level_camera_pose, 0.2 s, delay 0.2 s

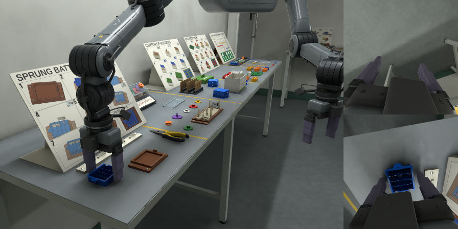R -181 378 611, 0 100 0, -90 0 44, 80. L 472 362 783, 0 100 0, -92 0 -40, 94. Base. Camera 400, 0 34 94, 100 1 0
R455594403500600500410500544080 L618591446500600500408500460094 B500500500

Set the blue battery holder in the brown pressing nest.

R455594403500600500410500544050
